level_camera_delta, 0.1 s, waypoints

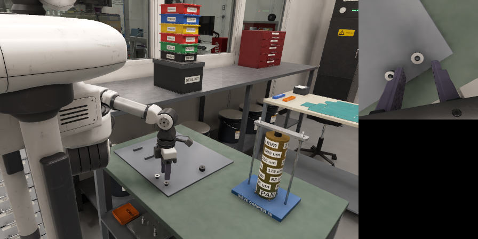R -32 534 783, 0 100 -1, 32 0 -95, 38. Base. Camera 1440, 1 37 93, 100 -4 0

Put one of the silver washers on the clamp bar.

R500506500500500500499 B500500500
